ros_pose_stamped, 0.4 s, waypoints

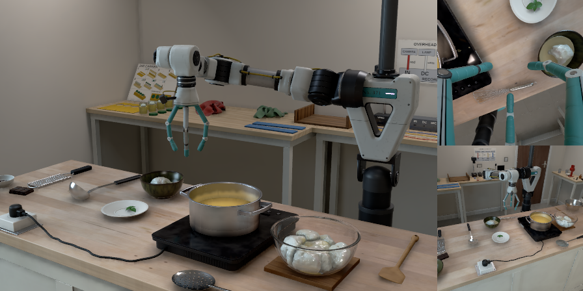R 463 -498 205, 1 0 -100, -86 -52 0, 75, tips 0 -44 199, 38 22 199, -38 22 199. Base. Camera 1850 446 646, -83 -50 -25, -51 86 -1
pose: {position: {x: 0.4626, y: -0.4984, z: 0.2048}, orientation: {x: 0.871, y: -0.491, z: 0.003, w: 0.001}}
gripper: {position: 0.0753}
thumb: {thumb_x: 0.0000, thumb_y: -0.0442, thumb_z: 0.1994}
index: {index_x: 0.0385, index_y: 0.0217, index_z: 0.1990}
middle: {middle_x: -0.0378, middle_y: 0.0220, middle_z: 0.1995}
base: {forward: 0.0000, left: 0.0000, turn_left: 0.000}

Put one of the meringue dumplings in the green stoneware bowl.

pose: {position: {x: 0.5044, y: -0.3417, z: 0.2206}, orientation: {x: 0.905, y: -0.425, z: 0.021, w: -0.016}}
gripper: {position: 0.0885}
thumb: {thumb_x: 0.0000, thumb_y: -0.0503, thumb_z: 0.1993}
index: {index_x: 0.0440, index_y: 0.0254, index_z: 0.1990}
middle: {middle_x: -0.0441, middle_y: 0.0256, middle_z: 0.1995}
